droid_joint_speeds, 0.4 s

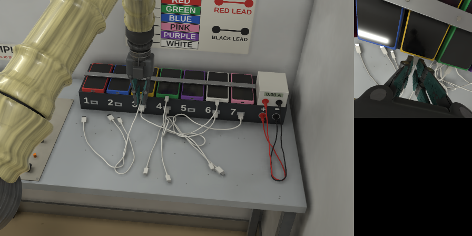R joints 122 6 15 89 -27 -41 8, 804 -155 97, -7 -2 -100, 29 -96 0, 11. Torso joints 723. Base. Camera -233 -666 974, 72 27 -64, 37 -93 3

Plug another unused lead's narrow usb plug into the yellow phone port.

[0.00, 0.00, 0.00, 0.00, 0.00, 0.01, 0.00, 0.79, 0.000, 0.000, 0.000, 0.000]
